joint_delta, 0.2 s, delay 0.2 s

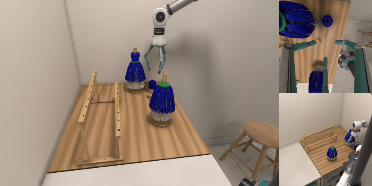R joints 73 108 -107 72 -73 60 14, 196 -763 173, 1 1 -100, -57 82 0, 72, tips 0 -42 199, 37 21 200, -37 21 199. Torso joints 530. Base. Camera 825 -114 518, -53 -69 -49, -79 61 1

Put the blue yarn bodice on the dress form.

R508402262294781406573501t500500500i500500500m500501500 T499 B500500500
